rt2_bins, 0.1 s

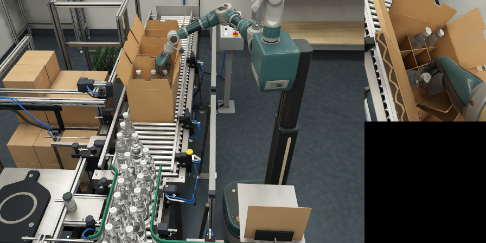R 526 -455 234, -10 -18 -98, 83 52 -18, 17, tips 17 33 124, 22 67 125, 5 63 125, -13 61 122, -28 62 109. Base. Camera 522 1422 1436, -3 -76 -65, -100 7 -3

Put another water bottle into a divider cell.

0 125 128 128 128 128 128 249 128 128 128 128 128 128 128 128 128 128 128 128 128 128 128 128 128 128
